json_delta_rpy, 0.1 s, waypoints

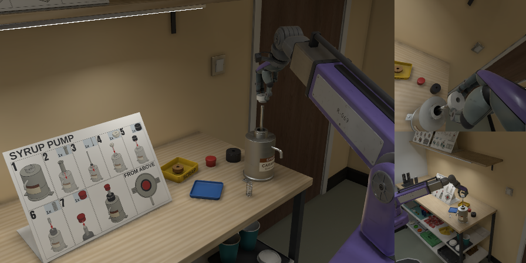R 614 -358 298, 0 0 -100, 84 -54 0, 32, tips 15 21 122, 23 69 123, 6 68 123, -8 29 64, -17 31 56. Base. Camera -47 709 697, 61 -69 -39, -75 -66 -1

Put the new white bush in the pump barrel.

{"arm": {"position": {"x": -0.7, "y": -0.1, "z": -11.7}, "rotation": {"roll": -0.1, "pitch": 0.0, "yaw": 0.5}, "grip": 0.19, "thumb": {"thumb_x": 0.9, "thumb_y": 13.2, "thumb_z": -3.0}, "index": {"index_x": -1.2, "index_y": -8.5, "index_z": -1.4}, "middle": {"middle_x": -0.1, "middle_y": -5.3, "middle_z": -1.4}, "ring": {"ring_x": -0.7, "ring_y": 0.5, "ring_z": -0.6}, "little": {"little_x": 0.3, "little_y": 0.1, "little_z": 1.2}}, "base": {"forward": -0.1, "left": 0.4, "turn_left": 0.1}}
